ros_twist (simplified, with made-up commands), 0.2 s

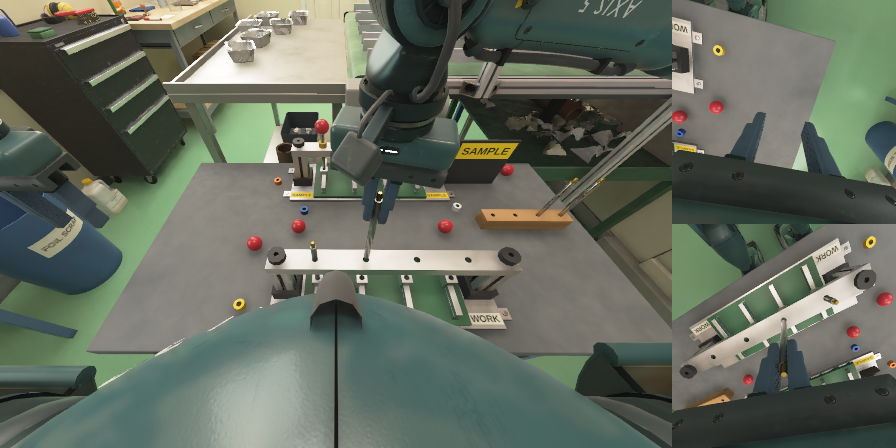R 302 -53 257, 0 0 -100, 27 96 0, 9. L 311 371 232, 0 0 -100, 0 100 0, 45. Base. Head 0 52. Camera 105 0 478, 62 0 -78, 0 -100 0

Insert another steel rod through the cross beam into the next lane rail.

right_twist: {linear: {x: 0.000, y: 0.000, z: -0.012}, angular: {x: 0.00, y: 0.05, z: 0.00}}
right_gripper: {position: 0.000}
left_twist: {linear: {x: 0.000, y: 0.000, z: 0.000}, angular: {x: 0.00, y: 0.00, z: 0.00}}
left_gripper: {position: 0.045}
cmd_vel: {linear: {x: 0.000, y: 0.000}, angular: {z: 0.00}}
head: {pan: 0.00, tilt: 0.00}
